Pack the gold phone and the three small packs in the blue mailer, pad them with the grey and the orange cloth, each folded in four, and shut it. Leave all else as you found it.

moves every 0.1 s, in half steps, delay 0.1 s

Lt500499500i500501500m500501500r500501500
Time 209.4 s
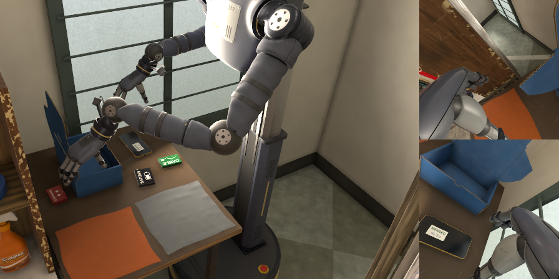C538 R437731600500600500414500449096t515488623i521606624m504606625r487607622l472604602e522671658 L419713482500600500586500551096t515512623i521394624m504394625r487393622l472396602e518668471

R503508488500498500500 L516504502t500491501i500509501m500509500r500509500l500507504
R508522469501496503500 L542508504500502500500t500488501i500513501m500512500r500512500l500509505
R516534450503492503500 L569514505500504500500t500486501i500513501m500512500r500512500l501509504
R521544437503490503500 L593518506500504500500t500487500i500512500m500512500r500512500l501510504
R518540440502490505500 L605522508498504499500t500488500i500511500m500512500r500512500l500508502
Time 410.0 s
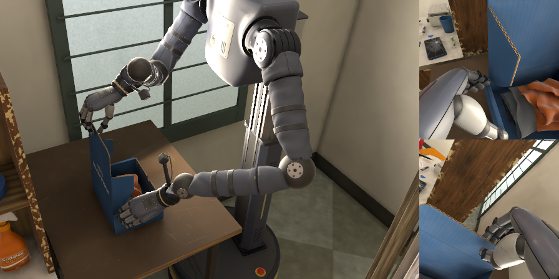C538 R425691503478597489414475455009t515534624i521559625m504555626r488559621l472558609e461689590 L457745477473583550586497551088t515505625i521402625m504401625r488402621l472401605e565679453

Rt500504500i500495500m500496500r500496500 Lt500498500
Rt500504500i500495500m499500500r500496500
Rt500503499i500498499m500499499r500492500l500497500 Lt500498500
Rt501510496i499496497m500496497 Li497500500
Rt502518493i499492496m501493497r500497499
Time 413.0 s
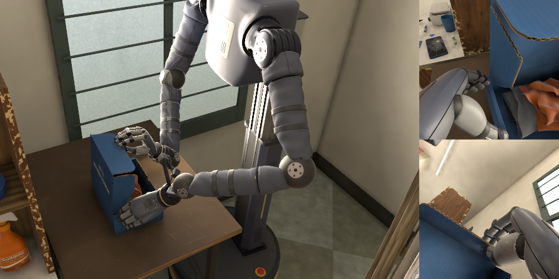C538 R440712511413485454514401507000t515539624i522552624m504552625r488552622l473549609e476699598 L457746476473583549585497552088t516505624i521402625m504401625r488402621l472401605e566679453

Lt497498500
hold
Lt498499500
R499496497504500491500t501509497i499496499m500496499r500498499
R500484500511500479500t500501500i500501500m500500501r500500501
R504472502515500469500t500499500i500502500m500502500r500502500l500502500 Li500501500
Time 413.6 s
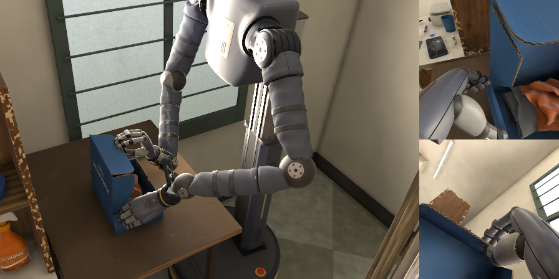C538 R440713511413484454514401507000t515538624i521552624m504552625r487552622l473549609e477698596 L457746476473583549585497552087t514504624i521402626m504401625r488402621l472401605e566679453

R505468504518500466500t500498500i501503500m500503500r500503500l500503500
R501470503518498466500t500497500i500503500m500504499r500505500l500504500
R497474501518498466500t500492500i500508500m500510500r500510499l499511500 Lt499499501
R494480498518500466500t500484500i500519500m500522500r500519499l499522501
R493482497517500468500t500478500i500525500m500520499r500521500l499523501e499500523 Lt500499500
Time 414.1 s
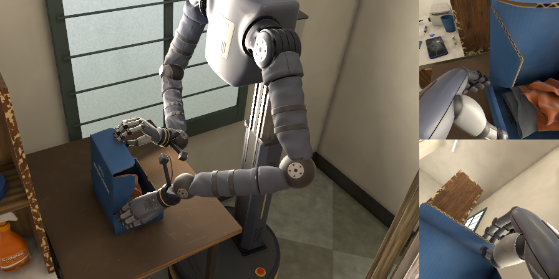C538 R441706511413518454484402491010t515533624i522558625m504559625r487559622l472555609e474700613 L457746476473583549585497552087t514504624i521402625m504401625r488402621l472401605e566679453

R491484496517500468500t500475500i499535497m500519499r500523500l500527500e498500514
R489486495516500467500t500474500i499528499m500524500r500524500l498526496e503500508 Lt501497501i500502501m500501500
R490490494516500466500t500475498i500522499m500526500r500524500l500522493e506502500 Lt501491502i500505501m500503500
R487494488518500466500i500510501m500519500l502511495e504502491 Lt501490502i500506501
R485498485517500468500r500509499l502507496e501500481 Lt501487501i500507501m500503500
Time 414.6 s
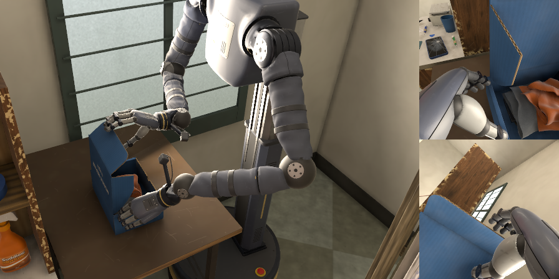C538 R439703510424551460454414476090t515496624i521603624m504597626r487597622l470597606e475700616 L457746476473583549585497552086t515504625i521402626m504403625r488402621l472401605e566679453

R483500482517500468500r500504499e498498473
R482504482518500466500e494498467 Lt500491501i499505501
R482504482518500466500e490496461 Lt500496500i499502500m500499500
R483506482518500466500e489494459 Lt500499500i500501500
R487510479516500467500e491492458 Lt500501500i500499500m500498500
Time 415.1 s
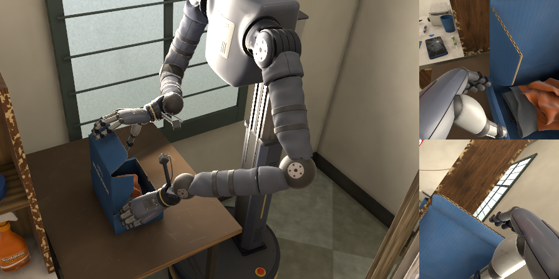C538 R436705506445578471431437463096t515488623i521605625m504606625r487606621l473602603e474700609 L457745476473583549586497552079t515499626i521405626m504405625r488402621l472401605e565678453

R493514480515500469500e493492458
R496518483516500472500 Lt500502500
R500520485515500474500 Li500498499m500499500
R503520486512500475500 Lt500502499
R508518490511500479500
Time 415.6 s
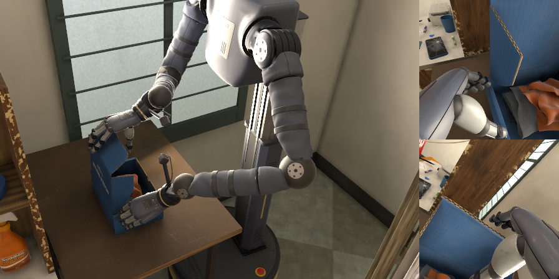C538 R436709501469594484417465456096t515488623i521605625m504606625r487606621l472603603e473697598 L457745476473583549585497552081t515500626i521405626m504403625r488402621l472401605e566679453

R514514502509500484500 Lt500502499i500498500
R522510509508500486500
R528508516508500486500 Lt500502500m500499500
R532506517509500482500e501500498
R534502518511500479500e484492496
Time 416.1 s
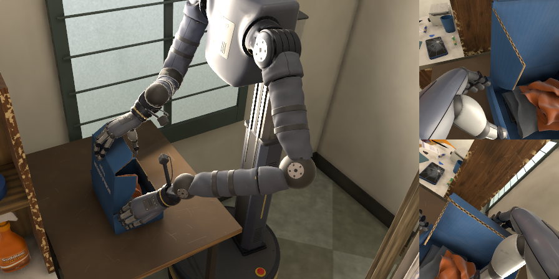C538 R441713502485599492413483453096t515488623i521606624m504606625r487606621l472603603e475697594 L457746476473583549585497552083t515501625i521404626m504403625r488402621l472401605e566679453

R537502522514500476500e478488495
R542504524516500472500e479488493
R544512525516500472500e491496496
R548522526513500473500e510506502
R548526526512500477500 Lt500502500
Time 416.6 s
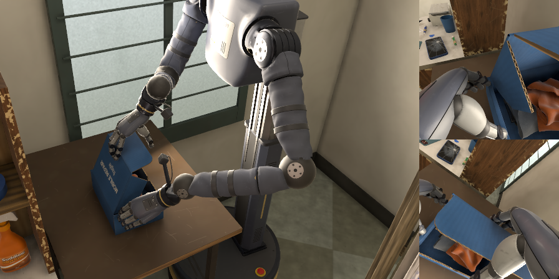C538 R452713508505600503412506453096t515488623i521606624m504607625r487606621l472603603e471695593 L457746476473583549585497552083t515502625i521404626m504402625r488402621l472401605e566678453

R542528524509500482500
R528520516506500490500i500499500m501498500
R512510507 Lt500498500
R502502501501500498500i501500500 Lt500495500i500501500m500501500
Li500502500
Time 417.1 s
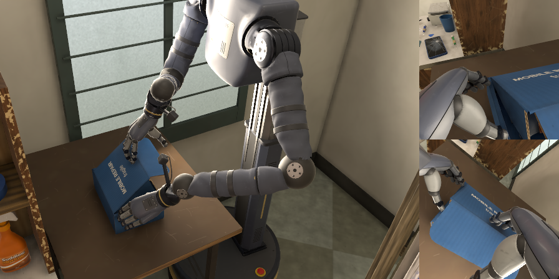C538 R462719514520597511414523454096t515488623i521604625m504607625r487606621l472603603e475698595 L457746476473583549586497552085t515503625i521403626m504402625r488402621l472401605e565679453

Ri501502499 Lt500496501i500501500
Lt500497501
Ri500502499m499500500 Lt500498500
Lt500499500i499500500
Ri500503499 Lm500499500
Lt499500500
Ri501503498 Li500499500
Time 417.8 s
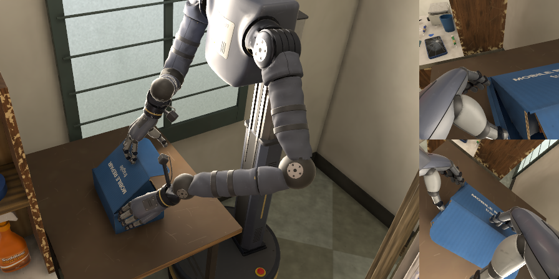C538 R462719514521597511414524454096t515488623i521604625m504606625r487606621l472603603e475698594 L457746476473583549586497552085t516503625i521403626m504403625r488402621l472401605e565679453

hold
Rm501499501
hold
hold
Ri500504498
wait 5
Ri501505498m500499500
Ri501505497
Ri501504498
Ri500501500
hold
Ri499500500m499500500
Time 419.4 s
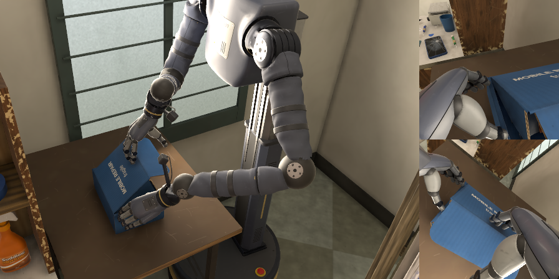C538 R462719514521597511414524454096t515488623i522606624m504606625r487606621l472603603e475698594 L457746476474583550586496552085t515503625i521403626m504402625r488402621l472401605e565679453

hold
Rt500506502i500497501m500497500r500496500l500498501
R498504499499500502500t500518502i500489501m500489500r500488500l500491504
R494506498498500504500i500489501m500488500r500487500l500490505
R493508497498500506500t500512500i500487500m500488500r500487500
R493508497495502507500t500503499i500489500m500488500r500494500l500496501
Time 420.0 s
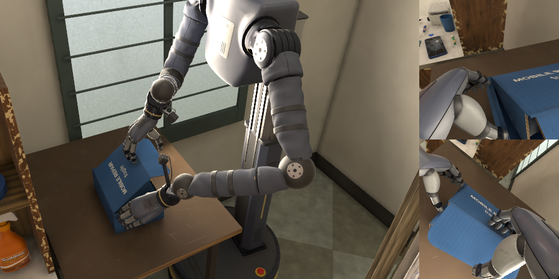C538 R462720513519598510414521454077t515504625i521596625m504597625r487594621l473592608e475698595 L457746476473583549586496552086t515503625i521403626m504402625r488402621l472401605e565679453

R494508498494502510500t500502500i500494500m500495500r500495500l500497501
R496510498491500516500i500496500m500495500
R498514499488500523500t500504500m501500500
R499518502483500530500t501509500i500496501m500499500r500497500l500497500
R497520501483500532500t500499500i500499500m500497500r500500501l500499500
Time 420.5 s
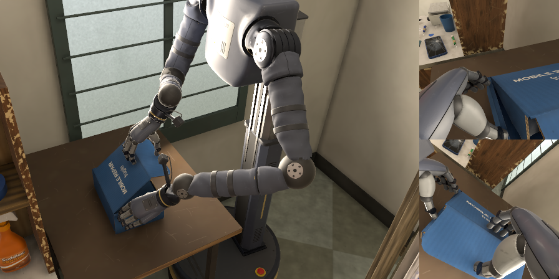C538 R460723512503600502411503454064t515509624i521587625m504589625r487587621l473589609e476699599 L457746476473583550586496552086t515503625i521403626m504402625r488402621l472401605e565679453

R493520497483500530500l500501500
R487520495487500527500t500495500i500501500r500501500e497502523 Lt500501500
R485520494488500523500e495500517
R482518491e494498508
R480518490499500502500
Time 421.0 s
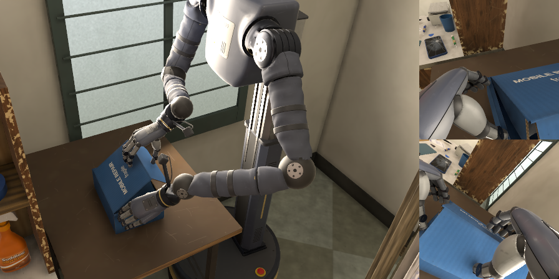C538 R457727511479597489414477455067t515505624i521587625m504586625r487587622l473589609e477700607 L457746476474583550586496552085t515503625i521403626m504402625r488402621l472401605e565679453

R477516488502500494500t500503500l500501500
R477516488503500493500
R476518490502500494500t500505500
R480520492502500496500t500506500
R489524495500500500500t500507500
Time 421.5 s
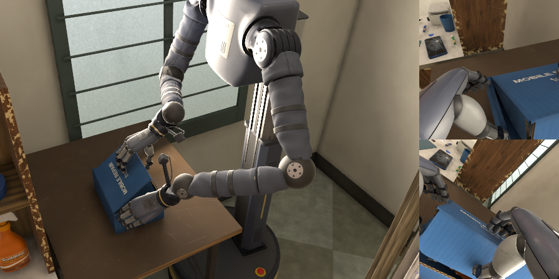C538 R452732508482598491413480454069t515503624i521587625m504586625r487587622l473589609e475699605 L457746476474583550586496552085t516503625i521403626m504402625r488402621l472401605e565678453

R498526499497500507500t500507500
R505528504494500510500t500508501
R508526506494500508500t501508501
R507518503498500506500
Rt502505500r500499500
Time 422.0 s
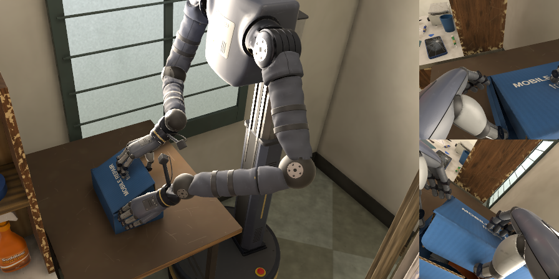C538 R452738508478597488414475455067t514505624i521587625m504587625r487587622l473589609e477700606 L457746477473583549585497552086t516503625i521402625m504402625r488402621l472401605e565679453

Rt501507500i500496500m500497500r500495500l500495500
Rt501508500i500495500l500495500
Rl500497499
R501510503r500499500
R502514505502498496500i500497500
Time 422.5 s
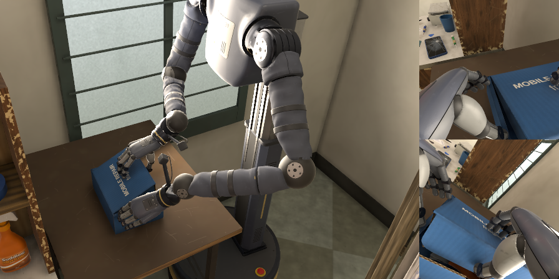C538 R452738508476596488415473455066t514506624i521586625m504587625r487583622l473582611e477700607 L457746477473583549585497552086t516503625i521402625m504402625r488402621l472401605e565679453

hold
hold
R499508502
hold
hold
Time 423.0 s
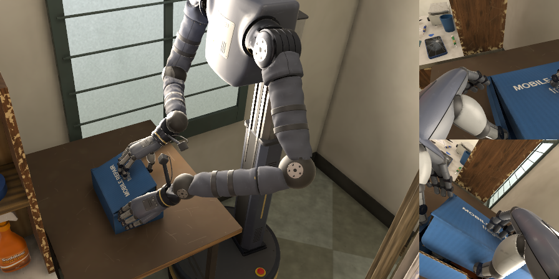C538 R452739509477596488415474454065t515506624i521586625m504587624r487583622l473584609e477700607 L457746476473583549585497552086t516503625i521402625m504402625r488402621l472401605e565679453

R510506508503500493500t500506500m500498501
R520508515507500488500t500503500i500499500m500499500e500502504
R525506517509500484500t500499500i500499500m500499499r500501500e501502503
R528502516509500482500t500497500i500501500m500500499r500502500l500502500e504502502
R527502513509500484500t500495500i500503500m500502500r500504500l500503500
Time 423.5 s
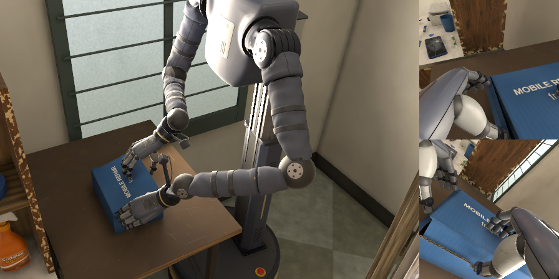C538 R457740511484598492413482453066t515507624i521587625m504589624r487584622l473584609e477701608 L457746476473583549585497552086t516504625i521402626m504402625r488402621l472401605e565679453

R527504513508500486500t500496500i500503500m500502500
R525508512507500488500l500502500
R523510512504500491500r500501500
R518512509503500493500l500501500
R511512509502500494500m500498500
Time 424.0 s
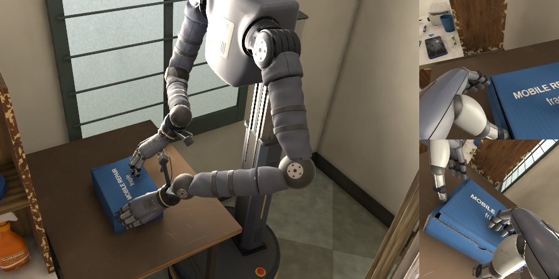C538 R463742515494600497412494452075t515502624i521591625m504593624r487587622l473588609e480702609 L457746476473583549585497552086t516504625i521402626m504402625r488402621l472401605e565679453

R507512505502500496500
R505514504
R506514502502500496500m500497501
R504514502
hold
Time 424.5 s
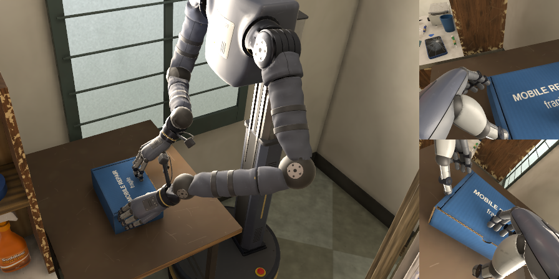C538 R466745516498600499412498452074t515502624i521591625m504592625r487587622l472588609e481702610 L457746476473583549585497552086t516504625i521402626m504402625r488402621l472401605e565679453

hold
hold
R503480503m500499500 L514484493498502499500
R510458508500502500500 L531466482494502498500
R527452524498504504500i500501500r500505500l500506499e505502513 L562466486486506498500t499501500
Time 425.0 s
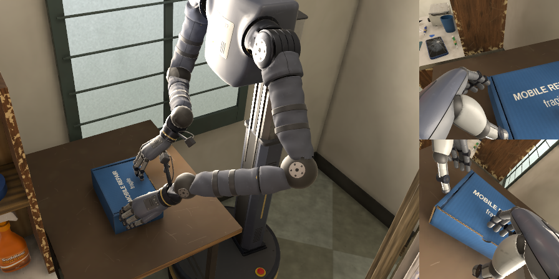C538 R466743517498600499412498453074t515502624i521591625m504590625r487587622l472588609e482702610 L459744475474583549586497551086t516504625i521402626m504402625r488402621l472401605e566678452

R548458541496508509500m500501500e518504529 L595480500477510497500
R561470557495510513500 L609486508472512495500
R564482561495512513500 L610486511470512494500
R551490549496510509500 L607488509471512497500
R536494534498506506500 L599490506474510496500
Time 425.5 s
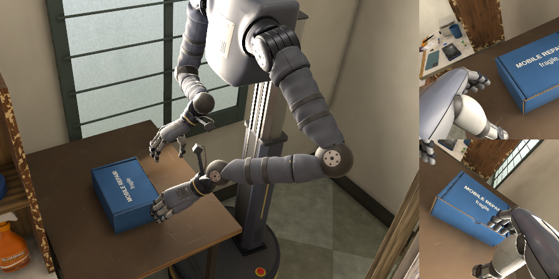C538 R478735528490599495409489459074t515502624i521592625m504591625r487592622l472594608e488703619 L482739474480593532590504544087t515505625i521402626m504402625r488402621l472401605e586665451

R517496516 L578494504478508495500
R504500506 L555496503484508498500e534466506
L527498502
L508500501
hold
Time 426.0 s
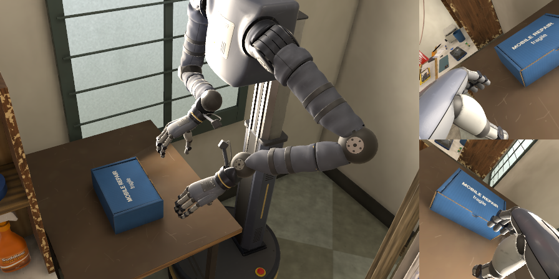C538 R483734532487599494409486462074t515502624i521592625m504591625r487592622l472594608e492704622 L501737475484597516593509536087t515505625i521402626m504402625r488402621l472401605e599655453

hold
hold
hold
hold
hold
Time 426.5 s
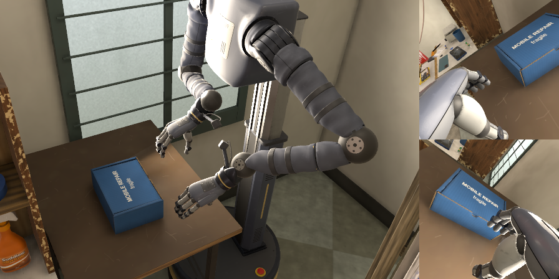C538 R483734532487599495409486462074t515502624i521592625m504591625r487592622l472594608e492704622 L501737475484597517593509536087t515505625i521402626m504402625r488402621l472401605e599655453

hold
hold
hold
hold
hold
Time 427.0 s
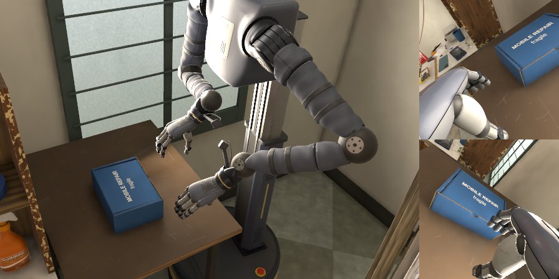C538 R483734532487599495409486462074t515502624i521592625m504591625r487592622l472594608e492704622 L501737475484597517593509536087t515505625i521402626m504402625r488402621l472401605e599655453

done
